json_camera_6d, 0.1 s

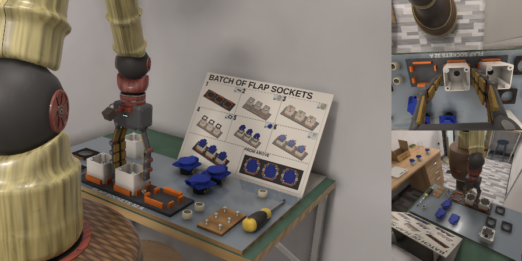R -165 100 1215, -5 95 31, -82 -21 53, 80. Camera 559, 5 -95 -31
{"arm": {"position": [-0.165, 0.100, 1.215], "rotation": [-0.566, 0.228, -0.792, -0.823, -0.212, 0.527], "gripper": 0.080}}

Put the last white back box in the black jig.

{"arm": {"position": [-0.165, 0.092, 1.213], "rotation": [-0.566, 0.228, -0.792, -0.823, -0.212, 0.527], "gripper": 0.080}}
